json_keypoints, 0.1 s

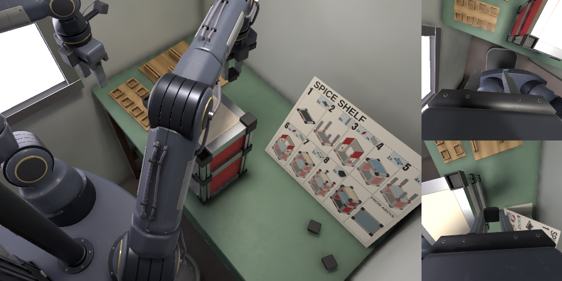R 557 -69 1094, 0 0 -100, 93 -37 0, 32. L 300 169 1145, 0 0 -100, 0 -100 0, 48. Base. Camera 13 -394 1746, 43 31 -85, 59 -81 0
{"right": {"points": [556.7, -69.0, 1214.4, 532.7, -59.6, 1094.3, 581.3, -78.9, 1094.4]}, "left": {"points": [300.4, 169.0, 1265.4, 300.2, 135.1, 1145.3, 300.5, 203.4, 1145.4]}, "base": [0.0, 0.0, 0.000]}

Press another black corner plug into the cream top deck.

{"right": {"points": [544.4, -18.8, 1228.7, 524.4, -12.7, 1108.6, 564.7, -25.5, 1108.7]}, "left": {"points": [300.5, 169.0, 1265.3, 300.3, 135.1, 1145.2, 300.6, 203.4, 1145.3]}, "base": [0.0, 0.0, 0.001]}
